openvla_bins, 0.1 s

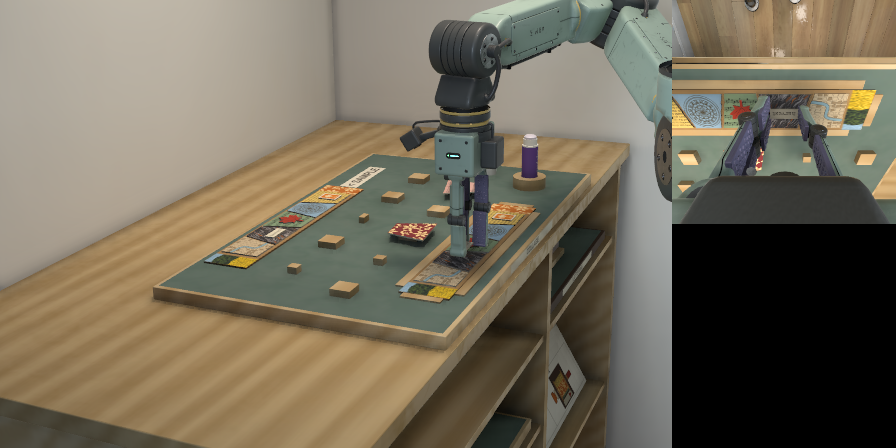R 168 17 1377, 4 94 33, -45 31 -84, 35. Camera 527, -4 -94 -33

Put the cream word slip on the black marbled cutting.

128 131 129 128 128 128 55
